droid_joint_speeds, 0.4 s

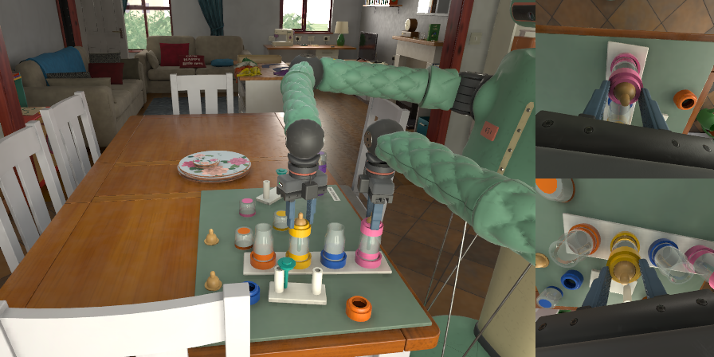R joints 97 21 -100 100 -85 81 154, 723 77 919, 0 0 -100, -97 -25 0, 43. L joints 88 45 -90 132 -92 90 -106, 545 102 919, 0 0 -100, 24 97 0, 44. Torso joints 595. Base. Camera 959 870 1393, -17 -90 -40, -98 19 1

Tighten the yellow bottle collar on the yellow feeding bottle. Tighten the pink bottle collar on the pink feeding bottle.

[0.00, -0.01, -0.01, -0.01, 0.01, 0.00, 0.50, 0.69, 0.01, 0.00, -0.03, 0.00, -0.01, -0.03, -2.04, 0.68, 0.007, 0.000, 0.000, 0.000]
